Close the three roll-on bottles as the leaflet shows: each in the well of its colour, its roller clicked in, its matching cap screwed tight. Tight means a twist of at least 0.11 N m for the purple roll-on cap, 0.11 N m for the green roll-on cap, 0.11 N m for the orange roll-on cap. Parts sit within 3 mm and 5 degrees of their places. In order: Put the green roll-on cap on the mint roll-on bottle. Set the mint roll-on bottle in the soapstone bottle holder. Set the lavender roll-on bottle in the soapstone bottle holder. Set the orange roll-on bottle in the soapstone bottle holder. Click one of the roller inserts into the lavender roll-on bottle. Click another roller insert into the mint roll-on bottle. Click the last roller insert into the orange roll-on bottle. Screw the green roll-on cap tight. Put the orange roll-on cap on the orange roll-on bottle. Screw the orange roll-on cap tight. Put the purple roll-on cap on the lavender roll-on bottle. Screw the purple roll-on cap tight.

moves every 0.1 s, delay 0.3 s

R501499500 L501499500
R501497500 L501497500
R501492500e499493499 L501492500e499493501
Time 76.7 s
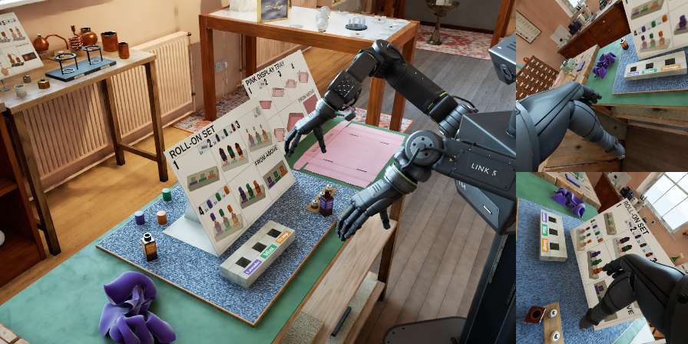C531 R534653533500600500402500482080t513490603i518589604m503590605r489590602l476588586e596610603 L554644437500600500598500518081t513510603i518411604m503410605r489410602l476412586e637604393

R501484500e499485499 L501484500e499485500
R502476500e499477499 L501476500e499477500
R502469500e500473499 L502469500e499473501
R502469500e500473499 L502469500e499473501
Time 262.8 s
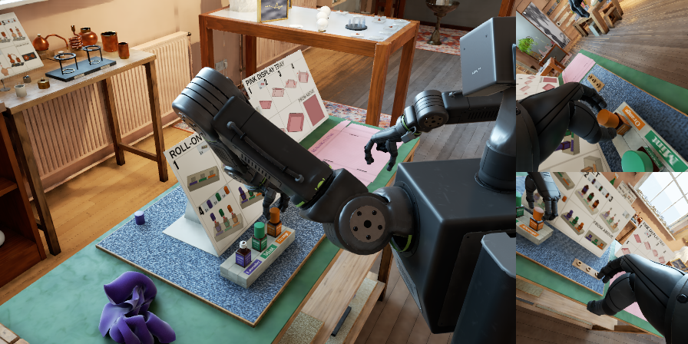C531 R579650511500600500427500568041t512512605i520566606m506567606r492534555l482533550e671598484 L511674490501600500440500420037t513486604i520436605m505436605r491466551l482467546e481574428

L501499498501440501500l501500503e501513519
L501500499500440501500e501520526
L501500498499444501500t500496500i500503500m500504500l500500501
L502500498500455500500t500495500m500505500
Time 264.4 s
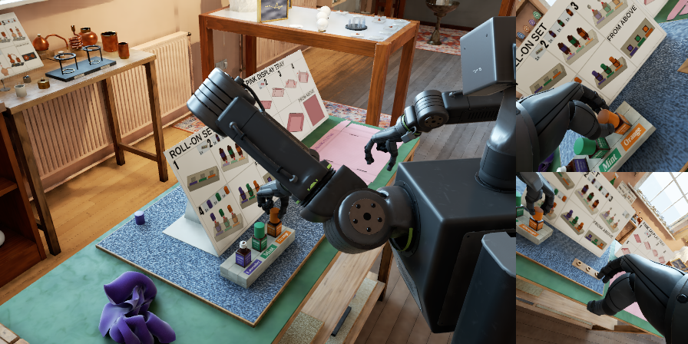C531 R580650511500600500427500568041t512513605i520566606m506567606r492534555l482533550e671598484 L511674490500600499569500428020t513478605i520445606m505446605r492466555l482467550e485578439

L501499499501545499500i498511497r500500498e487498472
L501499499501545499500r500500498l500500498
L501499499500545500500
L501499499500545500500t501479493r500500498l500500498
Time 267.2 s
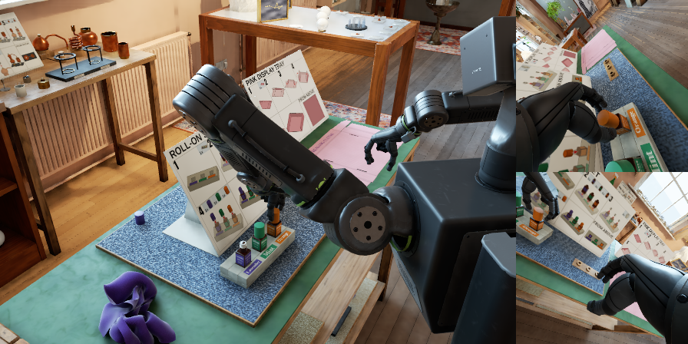C531 R579650511500600500427500568041t512512605i520566606m506567606r492534555l482533550e671598484 L511674491500600500472500404038t513486604i520436605m505435605r492466553l482467549e481572427

L500500498499443500500t500496500i500504500m500504500e504521529
L501500498499455500500t500495500i500505500m500505500
L502499498500469501500t500495500i500505500m500505500
L502499498500484501500t500496500i500505500m500505500
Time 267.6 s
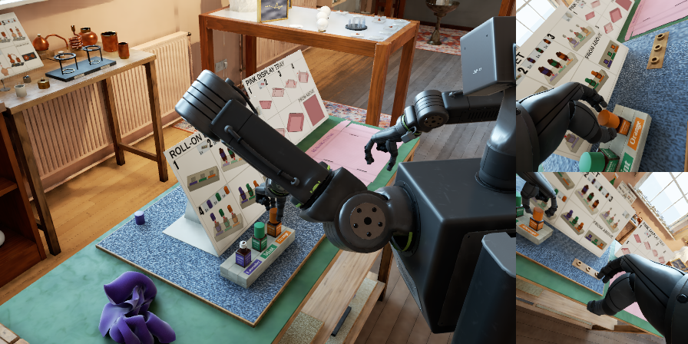C531 R579650511500600500427500568041t512512605i520566606m506567606r492534555l482533550e671598484 L511674490500600500544500410038t513486604i520436605m505435605r492466555l482467550e481576431

L502499499t500496500i500505500m500505500
L501500499t500496500i500505500m500505500
Lt500496500i500505500m500506500
Lt500496500i500503500m500506500
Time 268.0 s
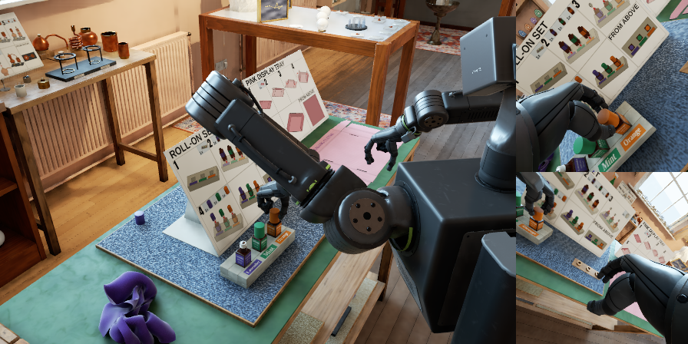C531 R580650511500600500427500568041t512512605i520566606m506567606r492534555l482533550e671598484 L511674490500600500573500432027t513481605i520442605m505441605r492467555l482467550e484579439

L501499499500502500500t500498499i500501499m500501499
L501499499500508500500t501488497i499505499m500504498r500499499l500500499
L501500499500517500500t501482495i499507498m500506497r500500497l501500498
L500500499500529500500t501484495i499508498m500507497
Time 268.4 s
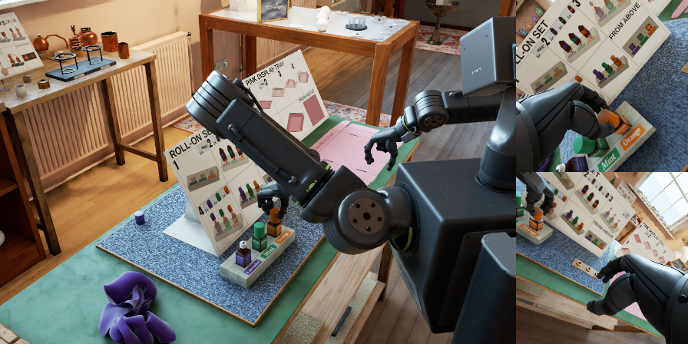C531 R580650511500600500427500568041t512513605i520566606m506567606r492534555l482533550e671598484 L511674490500600500573500432021t513479605i520445606m505446606r492467555l482467550e484579440

L500500499500538500500t501484496i499510497m500508497r500500498l501500498
L500499499500543500500r500500498l501500498
L501499499500545500500t501482494i498511496m499509496r500500498e487498471
L501499499501545500500t501479493i498512496m499510496r500500498l500500498
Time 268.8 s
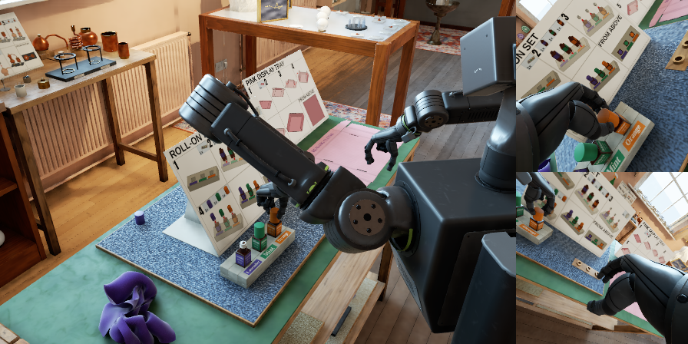C531 R580650511500600500427500568041t512512605i520566606m506567606r492534555l482533550e671598484 L511674490499600499555500416019t514477604i520445606m505446605r492466553l483467548e482579436

L501499499501545499500t501478492r500500498l500500498
L501499499500545499500m500510496r500500498
L501499499500545500500r500500498l500500498
L501499499500545500500i497512496r500499498
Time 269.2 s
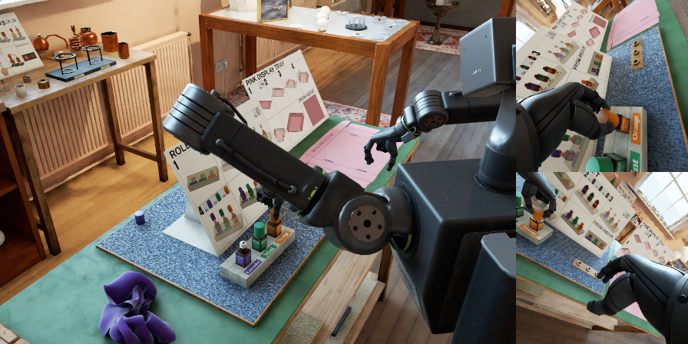C531 R579650511500600500427500568041t512512605i520566606m506567606r492534555l482533550e671598484 L511674490499600500503500400018t514477604i521446605m505447605r492466551l483467546e477579425

L501499499500545500500
L501499498500545500500e513495521
L501499498500545500500
L501499498499545499500r499499499l500499500e504510520
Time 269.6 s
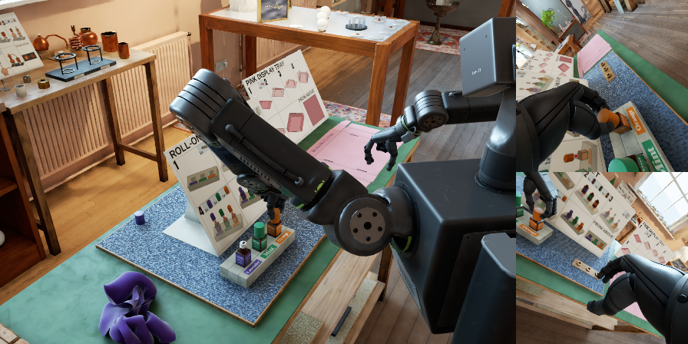C531 R579650511500600500427500568041t512512605i520566606m506567606r492534555l482533550e671598484 L511674490500600501450500413018t514476604i520446605m505447605r492466549l482467544e480574426

L501499499499545499500e500517519
L501499499499545500500
L501500498500542500500t500486496i499508498m500507498e500519518
L501499498500534500500t500497499i500502499m500502499
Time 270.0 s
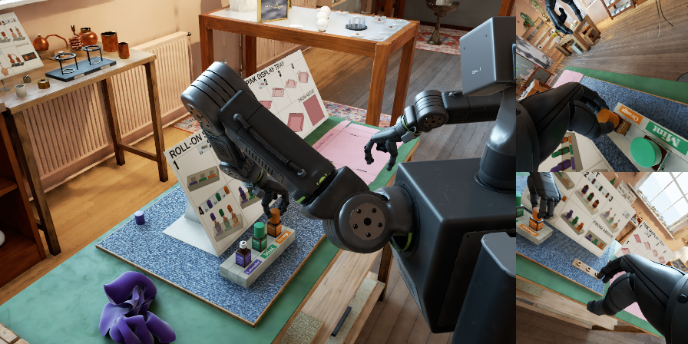C531 R579650511500600500427500568041t512512605i520566606m506567606r492534555l482533550e671598484 L511674490500600501412500453018t514476604i520446605m505447605r492465548l482467544e484573433

L501499499500522500500t500501500i500499500m500499500e497515508
L501499499500506500500t500501500i500499500m500498500
L501499499500489500500t499501500i500498500m500498500e491505491
L501499498500468500500t499502500i500498500m500497500
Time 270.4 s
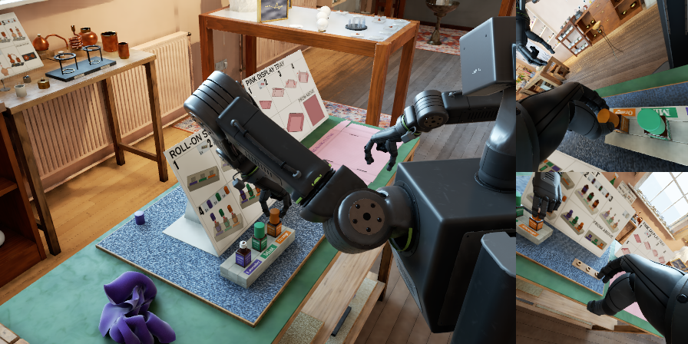C531 R579650511500600500427500568041t512512605i520566606m506567606r492534555l482533550e671598484 L511674490500600500400500499019t514478604i520445605m505446605r491465548l482466544e484579439

L501499499500452500500t499506500i500493500m500492500r500500501l500500501
L501499499500443500500t499508500i500493500m500491500r500500503l501502502
L501499499500440500500t499506500r500501503l500501504
L501499499500440500500i500497500r500501506
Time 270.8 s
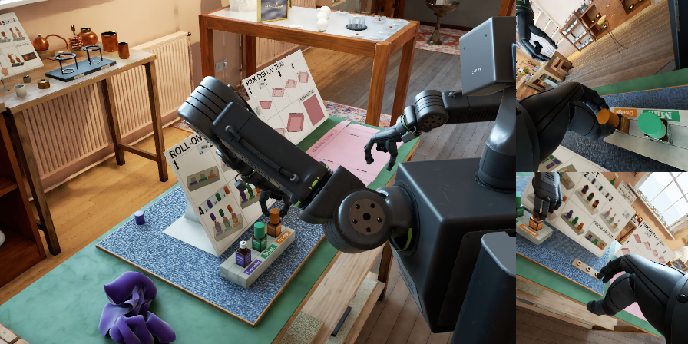C531 R579650511500600500427500568041t512512605i520566606m506567606r492534555l482533550e671598484 L511674490500600500402500481024t514480605i520442605m505443605r491465548l482466544e481580436

L501499499500440501500r500501504
L500499498500440501500r500500504l501500501
L500499498500439501500l501500501
L500499498500439501500l501500501
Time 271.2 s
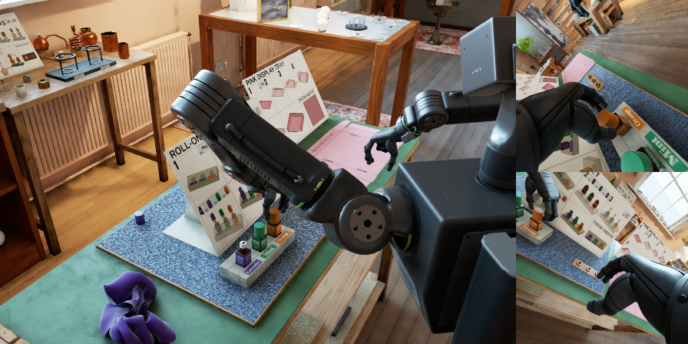C531 R579650511500600500427500568041t512512605i520566606m506567606r492534555l482533550e671598484 L512674490501600500439500421038t513486605i520436605m505435605r491466552l482467547e480575428

L501500498500440501500r500500501l500500502e499516517
L501500498500440501500t500499500e498523523
L501500497500444501500t500496500i500504500m500504500e500525527
L501499497500455501500t500495500i500505500m500505500
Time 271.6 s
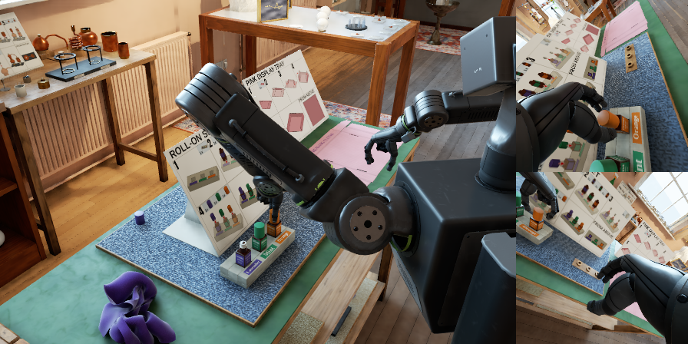C531 R579650511500600500427500568041t512513605i520566606m506567606r492534555l482533550e671598484 L511674490500600500509500400039t512487605i520435606m505435605r491466555l482467549e482572429

L502500498500469501500t500495500i500506500m500505500
L502500499500484500500t500495500i500506500m500505500
Lt500496500i500506500m500505500
Lt500496500i500506500m500505500
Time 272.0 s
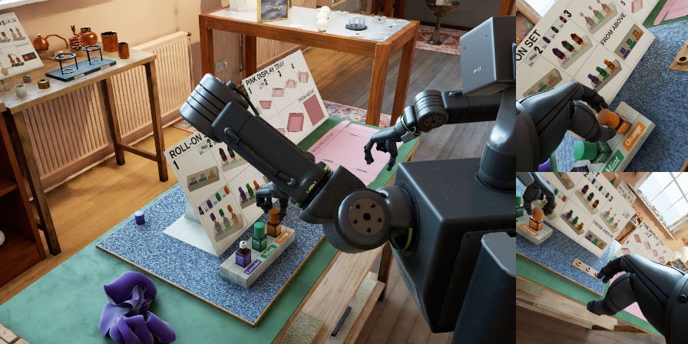C531 R579650511500600500427500568041t512513605i520566606m506567606r492534555l482533550e671598484 L511674490500600500566500425032t513483605i520439606m505439605r491466556l482467550e482579436

Lt500495500i500506500m500505500
Lt500498500i500502500m500506500
Lt500497499i499503499m500502499
L501499499500505500500t501488497i499506498m500505498r500500498l500500499
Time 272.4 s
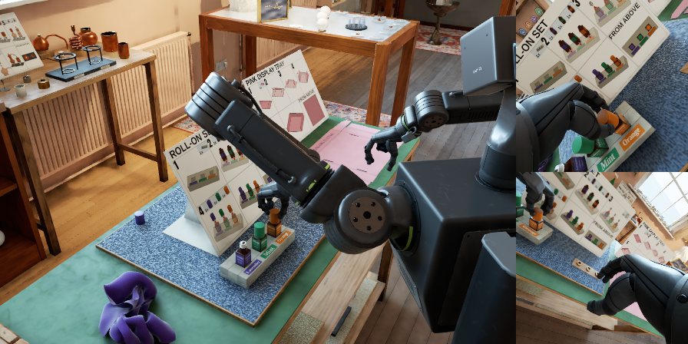C531 R580650511500600500427500568041t512512605i520566606m506567606r492534555l482533550e671598484 L511674490500600500573500432022t513479605i520445606m505444606r491466556l482467550e484580440

L500500499500512500500t502479494i498510497m500507496l501500498
L500499499500524500500t501483495i499508497m500506497r500500497
L500499499500535500500t501483495i498510497m500508497l501499498
L500499498500542500500t501482495i498511497m500509497r500500498l501500498
